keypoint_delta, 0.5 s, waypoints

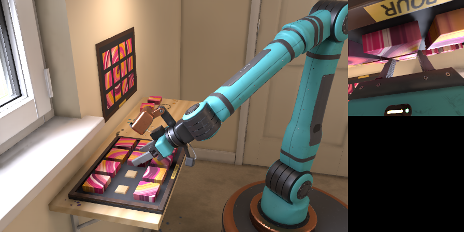R -98 502 793, -78 60 18, -23 0 -97, 58. Camera 1372, 0 42 91, 100 0 0

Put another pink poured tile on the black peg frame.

R500480501501499504499500496
